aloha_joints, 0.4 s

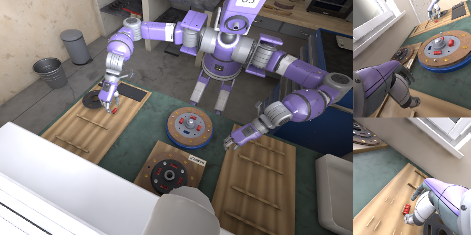R joints 114 80 -80 101 72 -56 28, 557 -404 47, 0 0 -100, 100 -3 0, 26, tips 15 19 124, 15 76 125, 6 43 74, -10 41 66. L joints 142 65 -108 113 94 -48 1, 522 188 73, 0 0 -100, -69 72 0, 43, tips 14 -18 124, 23 -75 126, 6 -76 126, -10 -40 66. Torso joints 289. Base. Camera 960 51 730, -57 -17 -80, -39 92 7
[2.474, 1.131, -1.887, 1.977, 1.647, -0.833, 0.023, 0.44, 0.014, -0.018, 0.124, 0.023, -0.075, 0.126, 0.006, -0.076, 0.126, -0.010, -0.040, 0.066, 1.987, 1.390, -1.388, 1.764, 1.254, -0.979, 0.487, 0.27, 0.015, 0.019, 0.124, 0.015, 0.076, 0.125, 0.006, 0.043, 0.074, -0.010, 0.041, 0.066, 0.289, 0.000, 0.000, 0.000]

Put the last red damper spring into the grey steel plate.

[2.474, 1.131, -1.887, 1.977, 1.647, -0.833, 0.023, 0.45, 0.014, -0.018, 0.124, 0.023, -0.076, 0.126, 0.006, -0.076, 0.126, -0.010, -0.040, 0.066, 1.949, 1.389, -1.403, 1.771, 1.201, -0.935, 0.534, 0.27, 0.015, 0.019, 0.124, 0.015, 0.076, 0.125, 0.006, 0.043, 0.074, -0.010, 0.041, 0.066, 0.289, 0.000, 0.000, 0.000]
